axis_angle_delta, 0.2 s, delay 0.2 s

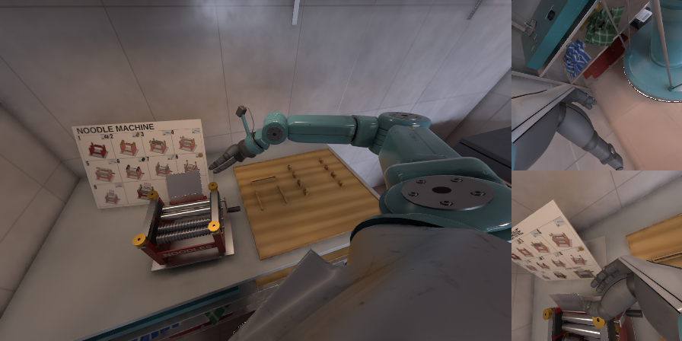R 507 -211 993, 20 93 -31, 55 -37 -75, 28, tips 15 25 124, 21 69 125, 4 68 125. L 25 337 610, -38 27 -89, -88 21 43, 96, tips 15 12 123, 21 -106 124, 4 -106 125. Base. Head -41 45. Camera 133 -54 1357, 54 -47 -70, -66 -75 0

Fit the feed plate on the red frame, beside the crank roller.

right position: -1.0 -4.8 2.5; rotation: 0.21 0.23 0.95 0.1; thumb: 0.0 0.0 0.0; index: 0.0 0.0 0.0; middle: 0.0 0.0 0.0
left position: 0.0 0.0 0.0; thumb: 0.0 0.0 0.0
base: 0.0 0.0 0.0
head: 0.1 0.0
